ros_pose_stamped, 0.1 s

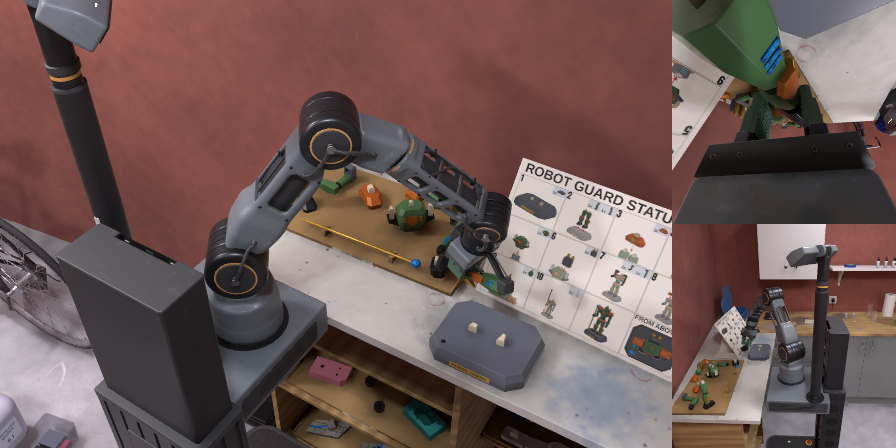R 376 -306 131, 25 30 -92, -93 32 -14, 37. Base. Camera -615 -714 1121, 62 45 -64, 56 -83 -4
pose: {position: {x: 0.3761, y: -0.3063, z: 0.1307}, orientation: {x: -0.579, y: 0.791, z: 0.049, w: 0.191}}
gripper: {position: 0.0368}
base: {forward: 0.0000, left: 0.0000, turn_left: 0.000}

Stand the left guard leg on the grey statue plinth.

pose: {position: {x: 0.3750, y: -0.3195, z: 0.1435}, orientation: {x: -0.484, y: 0.849, z: 0.007, w: 0.211}}
gripper: {position: 0.0218}
base: {forward: 0.0001, left: 0.0000, turn_left: 0.000}
